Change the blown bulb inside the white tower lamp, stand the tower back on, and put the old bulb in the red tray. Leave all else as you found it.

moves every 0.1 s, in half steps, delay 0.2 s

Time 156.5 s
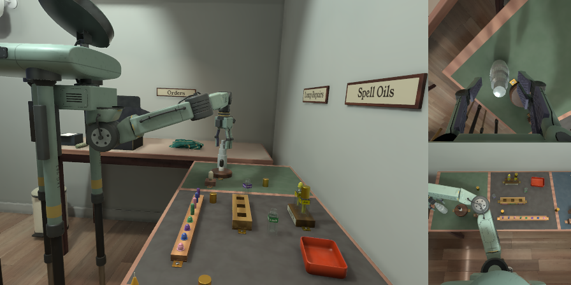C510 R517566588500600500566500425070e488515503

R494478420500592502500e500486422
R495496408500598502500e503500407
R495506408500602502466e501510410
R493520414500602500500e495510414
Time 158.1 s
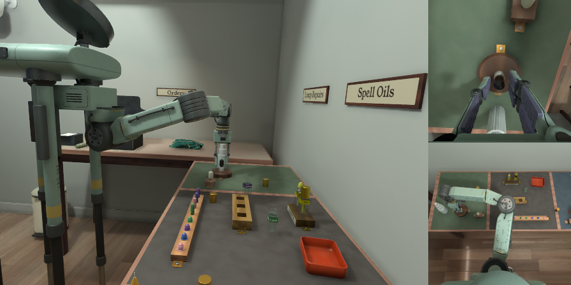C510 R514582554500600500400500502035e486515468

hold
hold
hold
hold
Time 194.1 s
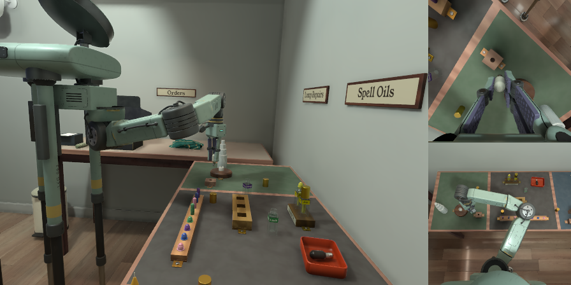C510 R506570530500600500442500582018e478525443

R531504586502462498500
R526518574502464498500
R520530555502470498500
R513534531502480498500
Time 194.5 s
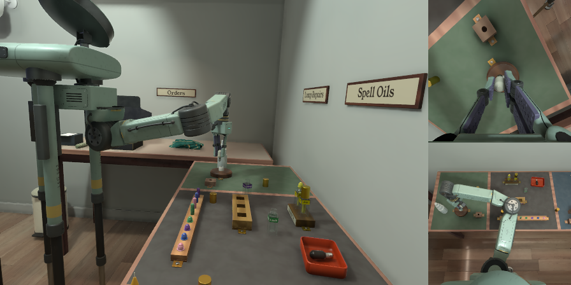C510 R513571549499600500421500561018e487525462

R505532510500490500500
R500518500
hold
hold
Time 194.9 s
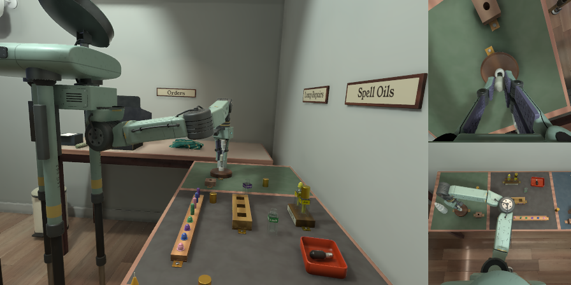C510 R515577554500600499414500551018e490529469

R500502500
R500506500
R500510500
R500510500
R502510500
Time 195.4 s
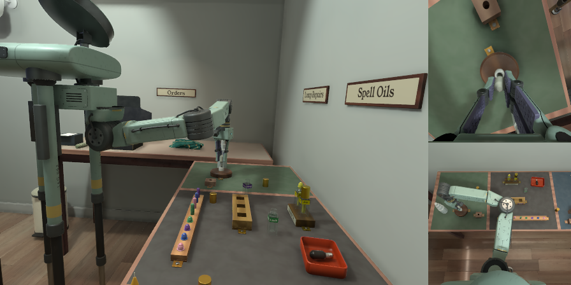C510 R515578555500600500414500551018e490530469

R502510498
R500512498
R500512500
R500510500500500500500
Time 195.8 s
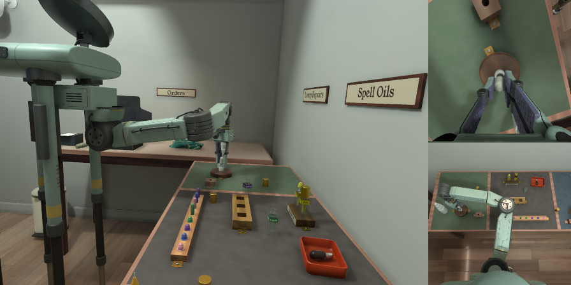C510 R515580554500600500414500551018e490531468

R500500500
hold
hold
hold
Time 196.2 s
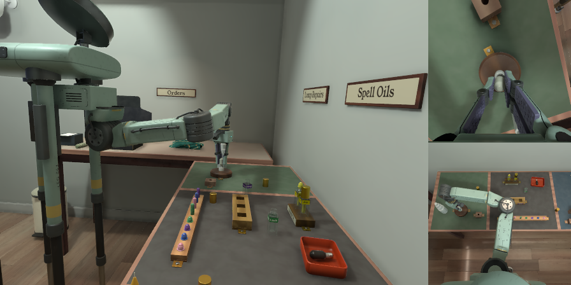C510 R515581554500600500414500551018e490531468

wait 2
R500500500500518500500
R500500500500542502500
R500500500500572502500
R500500500500596500500
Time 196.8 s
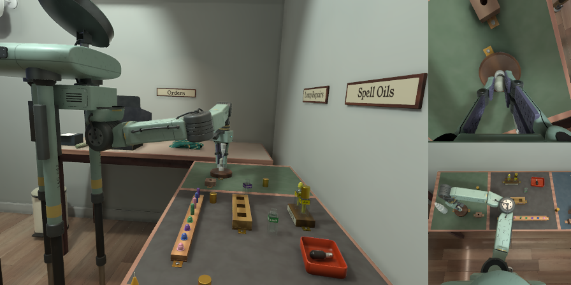C510 R515581554500600500417500555018e490531468

R500500500500608500500
R500500500502608500500
R500500500502610500500
R500500500500608500500
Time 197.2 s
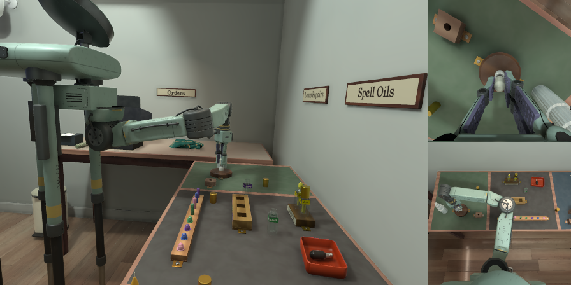C510 R515581554500600500459500591018e490528468

R500500502502610500500
R500500502502608500500
R500500502502612500500
R500500500502608500500
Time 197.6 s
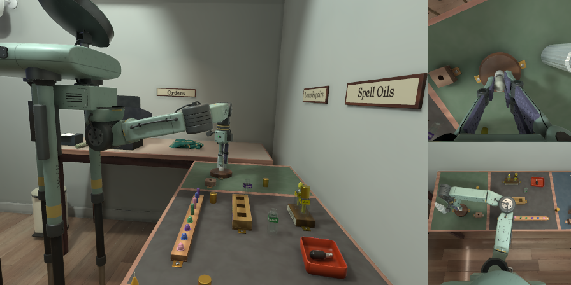C510 R515581554500600500549500587018e489524468

R500500502502612500500
R500500502500612500500
R500500502500610500500
R500500500500610498500
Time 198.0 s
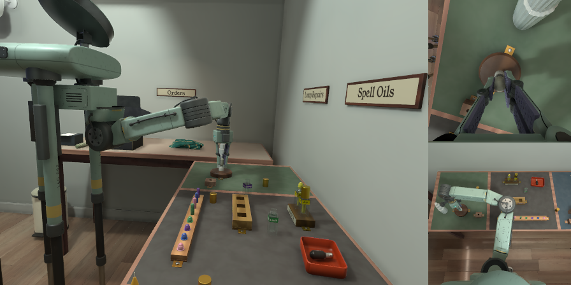C510 R515582554499600500598501522018e487519468

R500500500500610498500e498494500
R502500500500610500500e502506500
R502500500500610500500
R500500500500610498500e502504500
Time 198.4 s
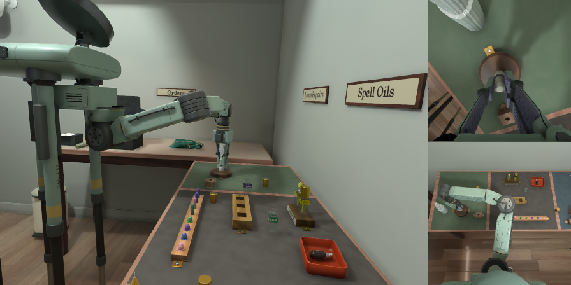C510 R515582554500600500582500442018e486516468

R502500500500610500500
R502500500500612500500e496488502
R500500500500610500500e502506502
R500502500500608500500
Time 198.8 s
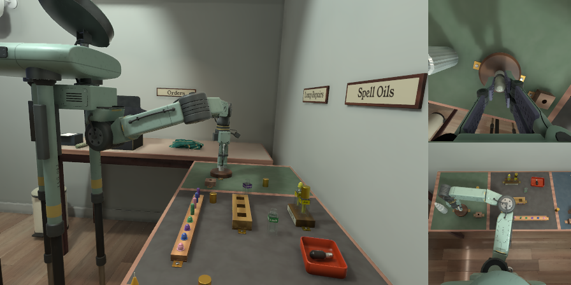C510 R515582554500600500522500403018e486516468

R500502500500610500500e496488502
R500502500500610500500e502506500
R500502500500610500500e502506500
R500502500500606500500
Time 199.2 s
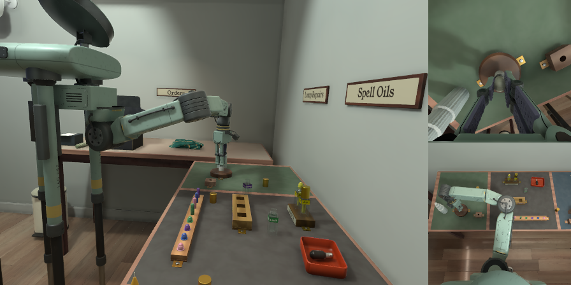C510 R515582554500600500442500418018e486515469

R500502500500582500500
R500500500500554500500
R500500500500528502500
hold
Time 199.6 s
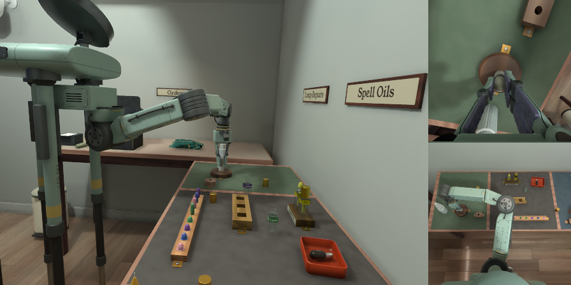C510 R515582554500600500401500490018e486513469

hold
R500500500500482500510
R500500500500458500509
R500500500500428500500
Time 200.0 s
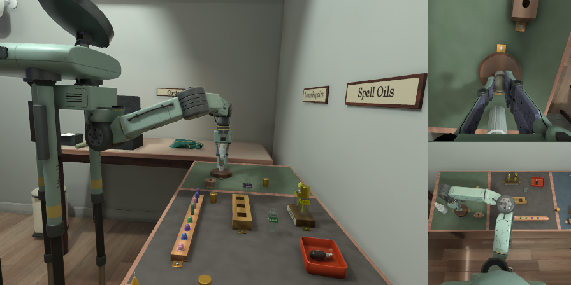C510 R515582554500600500400500502018e485512469

R500502500500404500500e510530495
R500500500500392500500
R500500500500392500500
R500500500500388500500
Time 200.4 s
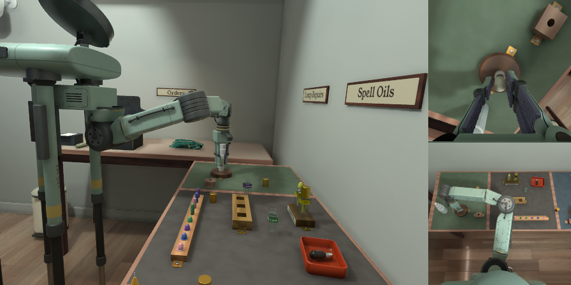C510 R515582555500600500408500462027e486516468

R500500500500392500500
R500500500500390500500
R500500500500390500500
R500500500500392500500
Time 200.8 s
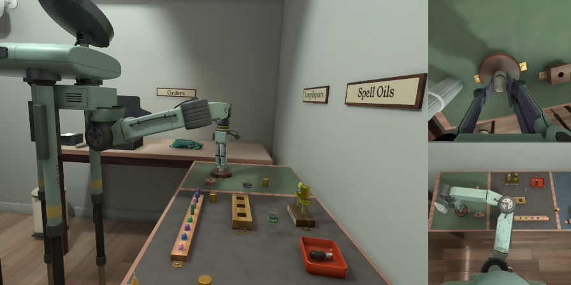C510 R515582554500600500476500403027e488522468

R500500500500388498500
R500502500500390498500
R500500500500390500500e506524504
R500500500500390500500
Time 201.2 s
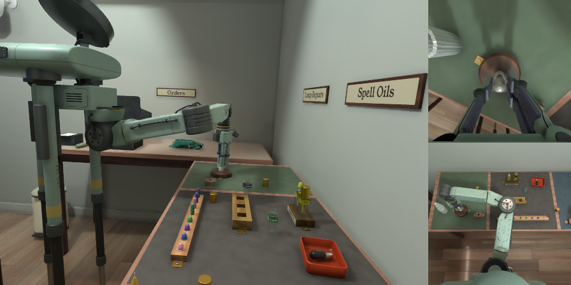C510 R515582554500600500556500417027e489526468

R500502500500392500500
R500500500500390498500
R500500500500390498500
R500500500498390500500
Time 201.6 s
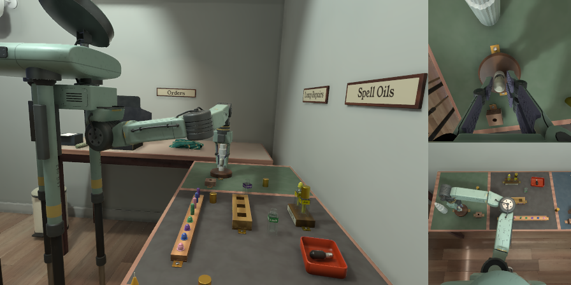C510 R515582554500600501599500486027e490530468

R500500500498392500500
R500500500500388500500
R500500500500388500500
R500500500500388500500
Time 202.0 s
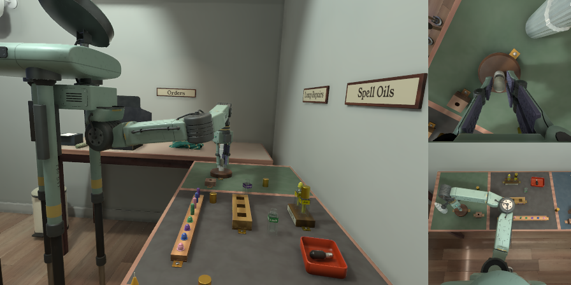C510 R515582555500600500577500563027e490533468

R500500500500390500500e502516502
R500500500500392500500
R500500500500392500500
R500500500500390498500e498484498
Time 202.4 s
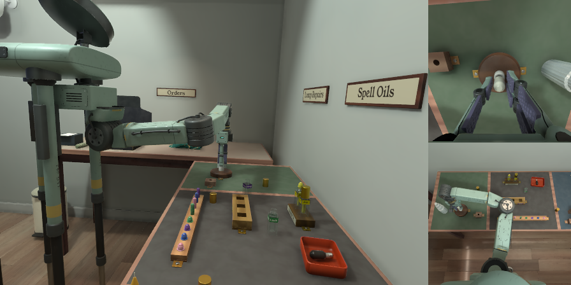C510 R515582554500600500504500600027e491535468

R500500500500396498483
R500500498500418500500
R500500500500446500500
R500500500500490500500
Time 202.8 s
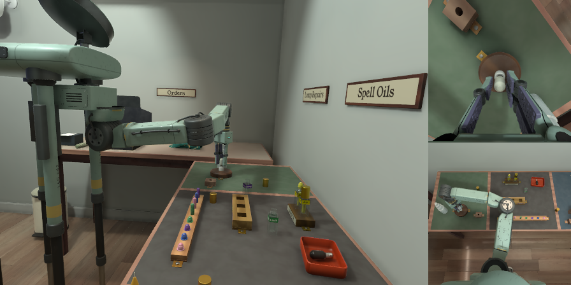C510 R515582554500600500430500572026e491534468

R500500500500532500500
R500500500500572500500
R500500500500598500500
R500500500500610500500
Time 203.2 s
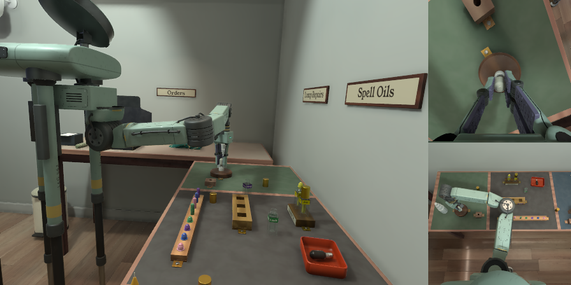C510 R515582554500600500422500563018e491535468

R500500502500610500500
R500500500500610500500
R500500500500610500500
R500500500500612500500
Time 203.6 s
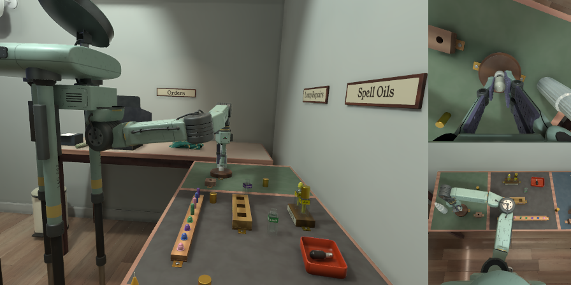C510 R515582554500600500489500599018e490532468

R502500500500610500500
R502500500500608500500
R502500500500612500500
R502500500502612500500
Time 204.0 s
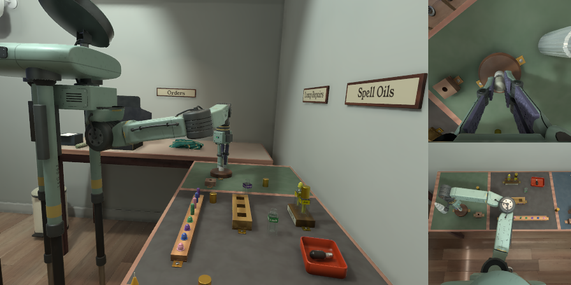C510 R515582554500600500566500575018e490528468

R502500500502610500500
R502500500500612500500
R502500500500612500500
R500500500500610500500
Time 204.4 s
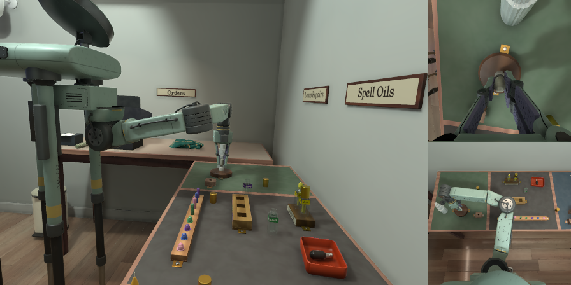C510 R515582554500600500599500512018e489524468

R500500500500608500500
R500500500500608500500
R500500500500610500500
R500500500500610500500e494482502
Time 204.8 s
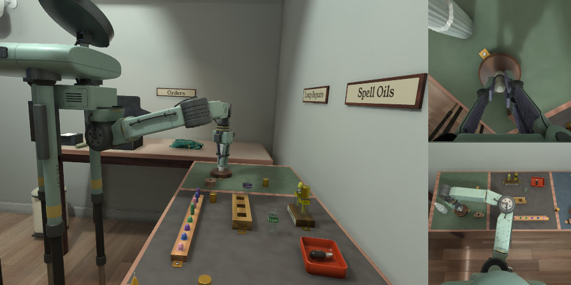C510 R515582554500600500567500426018e487519468

R500500500500608500500e500502498
R500500500500610500500
R500500500500610500500e498494500
R500502500500610500500e502508498
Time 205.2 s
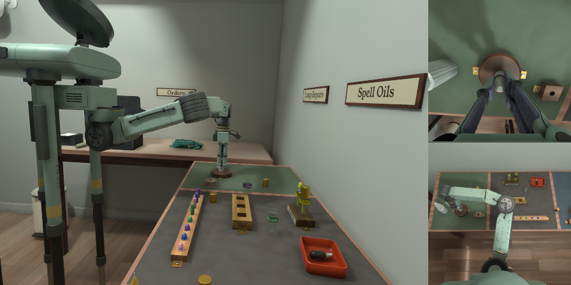C510 R515582554500600500491500400018e486516469

R500502500500610500500
R500502500500610500500e496486500
R500502500500606500500
R500502500500584500500
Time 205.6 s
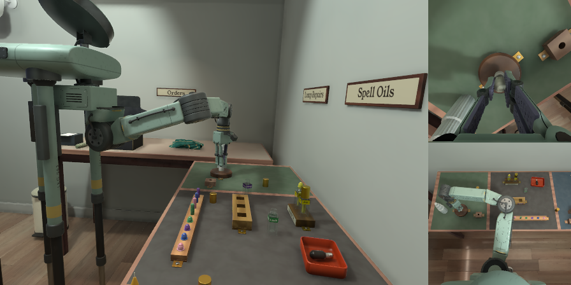C510 R515583554500600500420500440018e486515469

R500500500500554500500
R500500500500528500500
R500500500500508500500
hold
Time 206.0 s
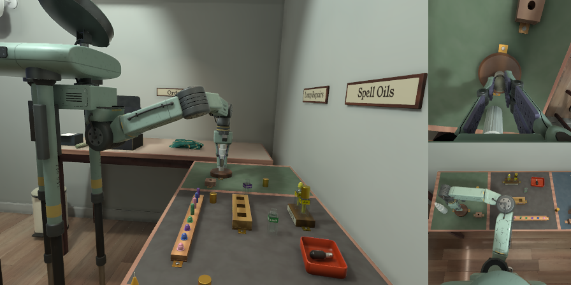C510 R515583554500600500400500499018e485512469

hold
R500500500500482500510
R500500500500458500509
R500500500500428500500
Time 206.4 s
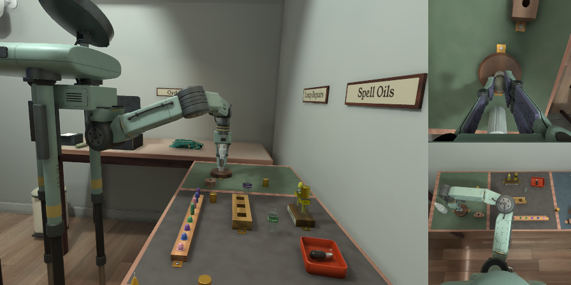C510 R515583554500600500400500502018e485511470

R500500500500404500500
R500502500500392500500
R500502500500388500500
R500500500500390500500
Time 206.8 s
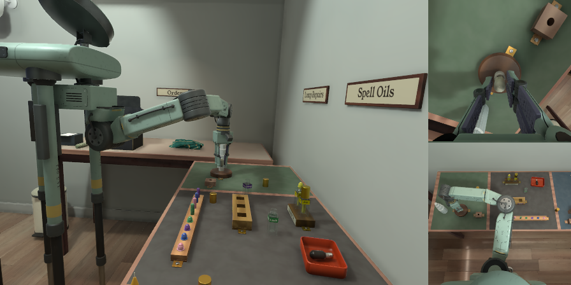C510 R515583554500600500411500454027e486515469

R500500500500388500500
R500500500500392500500
R500500500500392500500e506526498
R500500502500390500500
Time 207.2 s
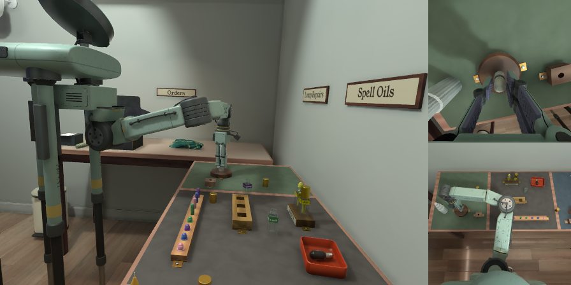C510 R515583554500600500466500406027e488520468

R500500500500390500500
R500500500502390500500
R500500500500390500500
R500500500500388498500
